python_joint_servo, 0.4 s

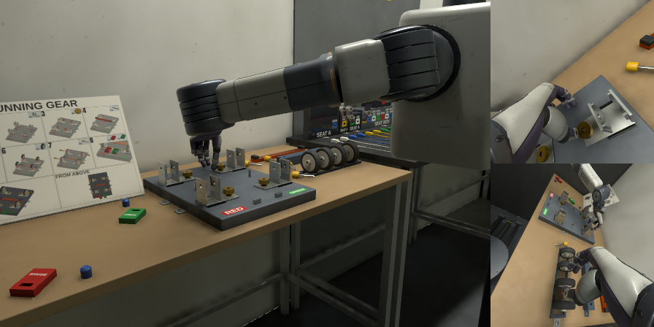R joints 92 90 -86 126 110 -61 -29, 395 -290 991, 0 0 -100, 47 88 0, 36, tips 15 21 124, 24 73 125, 6 72 125, -10 40 66, -22 39 60. L joints 77 27 -85 80 50 -62 52, 683 87 871, 0 0 -100, -99 15 0, 39, tips 6 -18 124, 23 -72 125, 6 -72 125, -10 -40 66, -22 -39 60. Torso joints 657. Base. Camera -167 830 1164, 66 -70 -25, -73 -68 -2
right.servo_j([1.604, 1.566, -1.508, 2.206, 1.924, -1.066, -0.509])
right.gripper.move(0.036)
right.move_thumb(0.015, 0.021, 0.124)
right.move_index(0.024, 0.073, 0.125)
right.move_middle(0.006, 0.072, 0.125)
right.move_ring(-0.010, 0.040, 0.066)
right.move_little(-0.022, 0.039, 0.060)
left.servo_j([1.338, 0.465, -1.482, 1.395, 0.875, -1.085, 0.915])
left.gripper.move(0.039)
left.move_thumb(0.006, -0.018, 0.124)
left.move_index(0.023, -0.072, 0.125)
left.move_middle(0.006, -0.072, 0.125)
left.move_ring(-0.010, -0.040, 0.066)
left.move_little(-0.022, -0.039, 0.060)
torso.move(0.657)
base.move(0.000, 0.000, 0.000)

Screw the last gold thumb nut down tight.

right.servo_j([1.605, 1.568, -1.507, 2.209, 1.926, -1.066, -0.509])
right.move_thumb(0.014, 0.021, 0.124)
right.move_index(0.024, 0.072, 0.125)
right.move_little(-0.021, 0.039, 0.059)
left.servo_j([1.351, 0.431, -1.502, 1.406, 0.860, -1.102, 0.966])
left.gripper.move(0.032)
left.move_thumb(0.017, -0.025, 0.124)
left.move_index(0.023, -0.073, 0.125)
left.move_middle(0.006, -0.073, 0.125)
left.move_little(-0.021, -0.039, 0.060)
